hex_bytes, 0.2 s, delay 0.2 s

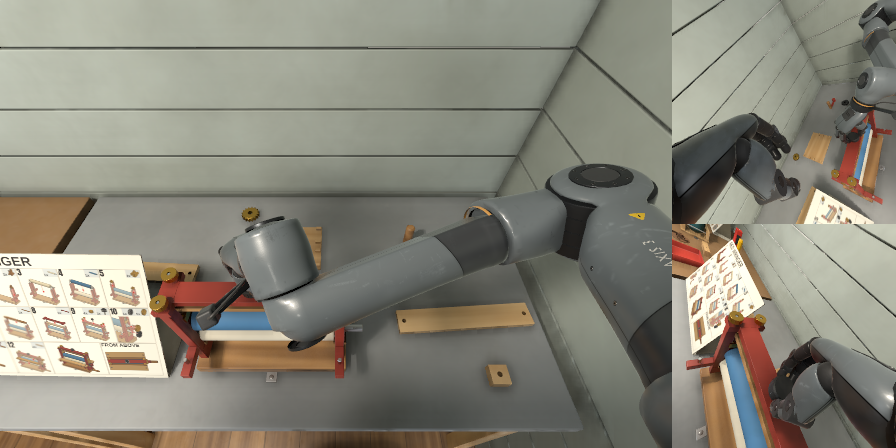R -142 477 262, 0 100 -1, -62 0 78, 30, tips 16 24 123, 26 71 124, 6 70 124, -14 42 56. L -351 162 248, 0 100 1, -57 1 -82, 37, tips 17 -20 124, 26 -74 125, 6 -74 125, -13 -40 67. Base. Head 0 50. Camera 771, 0 77 64, 100 0 0

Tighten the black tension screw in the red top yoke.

8087FF7FF80E7FA9BDD7F8007FD80D80080980C8008008008008008008008008008008008009C2800800800800800800800800800800800800800800800800800
